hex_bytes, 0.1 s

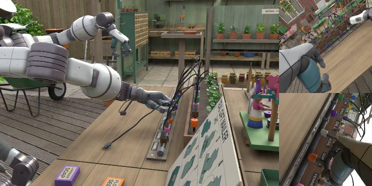R 131 408 1118, 63 20 -75, 77 -1 64, 0, tips 25 50 132, 28 64 134, 9 54 80. L -114 263 1670, -1 100 0, -92 -1 39, 9, tips 24 -37 133, 26 -80 135, 9 -54 93. Base. Camera 499, 0 28 96, 100 1 0

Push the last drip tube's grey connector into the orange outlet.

81580280D800800800FFF800800800800800800800800800800800800800800800EBA800800800800800800800800800800800800
